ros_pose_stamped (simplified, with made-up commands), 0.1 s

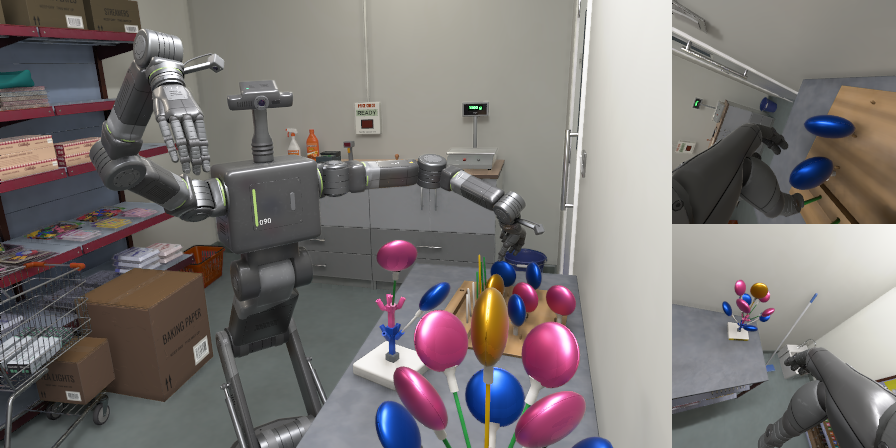R 518 -320 1409, -1 0 -100, 100 0 -1, 96, tips 15 -12 123, 21 106 124, 4 106 125, -13 107 122, -28 104 102. L 304 687 954, -34 -10 -94, 28 -96 0, 66, tips 15 -6 124, 24 -87 125, 6 -87 125, -10 -40 66, -21 -39 60. Base. Camera 1467 -534 1547, -85 44 -28, 47 88 -6
right_pose: {position: {x: 0.5179, y: -0.3202, z: 1.4090}, orientation: {x: -0.707, y: -0.707, z: 0.001, w: 0.003}}
right_gripper: {position: 0.0960}
right_thumb: {thumb_x: 0.0149, thumb_y: -0.0120, thumb_z: 0.1231}
right_index: {index_x: 0.0211, index_y: 0.1056, index_z: 0.1242}
right_middle: {middle_x: 0.0039, middle_y: 0.1063, middle_z: 0.1253}
right_ring: {ring_x: -0.0126, ring_y: 0.1067, ring_z: 0.1216}
right_little: {little_x: -0.0282, little_y: 0.1044, little_z: 0.1022}
left_pose: {position: {x: 0.3037, y: 0.6870, z: 0.9543}, orientation: {x: 0.974, y: 0.137, z: -0.176, w: 0.026}}
left_gripper: {position: 0.0662}
left_thumb: {thumb_x: 0.0152, thumb_y: -0.0061, thumb_z: 0.1240}
left_index: {index_x: 0.0239, index_y: -0.0871, index_z: 0.1252}
left_middle: {middle_x: 0.0062, middle_y: -0.0875, middle_z: 0.1254}
left_ring: {ring_x: -0.0099, ring_y: -0.0398, ring_z: 0.0657}
left_little: {little_x: -0.0214, little_y: -0.0387, little_z: 0.0595}
base: {forward: 0.0000, left: 0.0000, turn_left: 0.000}

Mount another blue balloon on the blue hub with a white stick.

right_pose: {position: {x: 0.5181, y: -0.3204, z: 1.4089}, orientation: {x: -0.707, y: -0.707, z: 0.001, w: 0.003}}
left_pose: {position: {x: 0.3018, y: 0.6867, z: 0.9493}, orientation: {x: 0.974, y: 0.137, z: -0.176, w: 0.028}}
left_gripper: {position: 0.0663}
left_thumb: {thumb_x: 0.0148, thumb_y: -0.0069, thumb_z: 0.1240}
left_index: {index_x: 0.0230, index_y: -0.0875, index_z: 0.1251}
left_middle: {middle_x: 0.0055, middle_y: -0.0880, middle_z: 0.1251}
left_ring: {ring_x: -0.0100, ring_y: -0.0398, ring_z: 0.0657}
left_little: {little_x: -0.0212, little_y: -0.0386, little_z: 0.0595}
base: {forward: 0.0001, left: 0.0001, turn_left: 0.000}
